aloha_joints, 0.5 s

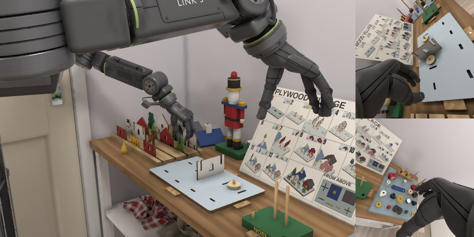R joints 66 84 -61 111 73 -63 29, 500 -400 1117, 0 0 -100, 100 0 0, 81, tips 13 -10 103, 18 89 104, 3 90 105, -11 90 102, -24 88 86. L joints 27 64 -56 107 51 -37 -2, 464 262 869, 9 12 -99, -73 68 1, 20, tips 13 -23 105, 20 -56 106, 6 -55 106, -8 -34 55, -18 -33 50. Torso joints 816. Base. Camera 203 -954 1280, 19 94 -27, 98 -21 -4
[0.474, 1.112, -0.981, 1.868, 0.892, -0.652, -0.028, 0.25, 0.013, -0.023, 0.105, 0.020, -0.056, 0.106, 0.006, -0.055, 0.106, -0.008, -0.034, 0.055, -0.018, -0.033, 0.050, 1.154, 1.468, -1.063, 1.930, 1.266, -1.095, 0.510, 1.00, 0.013, -0.010, 0.103, 0.018, 0.089, 0.104, 0.003, 0.090, 0.105, -0.011, 0.090, 0.102, -0.024, 0.088, 0.086, 0.816, 0.000, 0.000, 0.000]

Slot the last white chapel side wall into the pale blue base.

[0.163, 1.332, -0.806, 1.988, 0.399, -0.686, 0.633, 0.24, 0.013, -0.023, 0.105, 0.020, -0.056, 0.106, 0.006, -0.055, 0.106, -0.008, -0.034, 0.055, -0.018, -0.033, 0.049, 1.154, 1.466, -1.063, 1.929, 1.264, -1.096, 0.510, 1.00, 0.013, -0.010, 0.103, 0.018, 0.089, 0.104, 0.003, 0.090, 0.105, -0.011, 0.090, 0.102, -0.024, 0.088, 0.086, 0.816, 0.000, 0.000, 0.000]
